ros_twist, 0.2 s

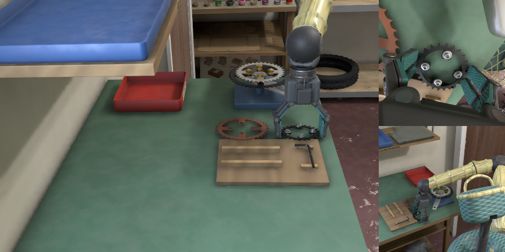R 634 -190 11, 3 13 -99, -97 24 0, 99. Camera 1052 818 667, -11 -86 -51, -99 16 -6

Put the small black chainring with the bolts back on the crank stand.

twist: {linear: {x: 0.003, y: 0.002, z: 0.019}, angular: {x: 0.00, y: 0.00, z: 0.00}}
gripper: {position: 0.094}
